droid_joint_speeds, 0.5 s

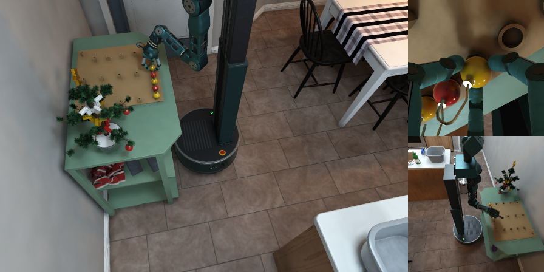R joints 47 -7 121 39 -91 124, 331 -153 861, 7 2 -100, -95 -31 -7, 33, tips 0 -24 153, 22 12 152, -22 13 152. Torso joints 720. Base. Camera 288 1121 2048, -12 -52 -85, -98 20 2

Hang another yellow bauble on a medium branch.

[-0.40, 0.11, -0.02, -0.44, -0.24, -0.14, 0.87, 0.000, 0.000, 0.000, 0.000, 0.000, 0.000, 0.000, 0.000, 0.000, 0.000, 0.000, 0.000, 0.000]
